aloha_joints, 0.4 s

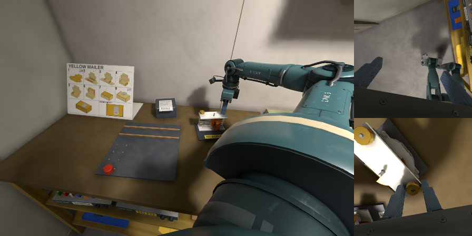R joints 53 100 -63 81 -83 82 -37, 300 -652 116, 0 0 -100, 32 -95 0, 32. L joints -14 126 26 89 125 -98 14, 402 421 359, 0 0 -100, 0 -100 0, 110. Torso joints 378. Base. Head -48 37. Camera 87 -65 500, 53 -59 -60, -74 -67 0
[-0.239, 2.195, 0.453, 1.548, 2.179, -1.717, 0.242, 1.00, 0.933, 1.751, -1.100, 1.407, -1.441, 1.431, -0.649, 0.29, 0.378, 0.000, 0.000, 0.000, -0.838, 0.645]

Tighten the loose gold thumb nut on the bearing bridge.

[-0.239, 2.195, 0.453, 1.548, 2.178, -1.716, 0.242, 1.00, 0.918, 1.748, -1.087, 1.403, -1.439, 1.434, -1.639, 0.29, 0.378, 0.000, 0.000, 0.000, -0.838, 0.645]
